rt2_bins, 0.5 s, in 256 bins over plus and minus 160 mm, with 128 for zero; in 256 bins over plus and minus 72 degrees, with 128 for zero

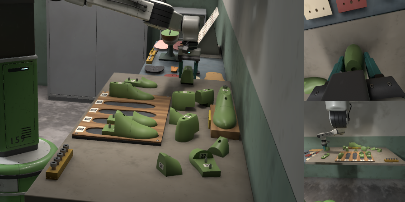R 371 617 36, 0 0 -100, 71 71 0, 53. Base. Camera 1842 -812 566, -73 61 -31, 63 78 5

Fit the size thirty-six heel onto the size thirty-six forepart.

0 145 117 154 128 128 134 145 128 128 128
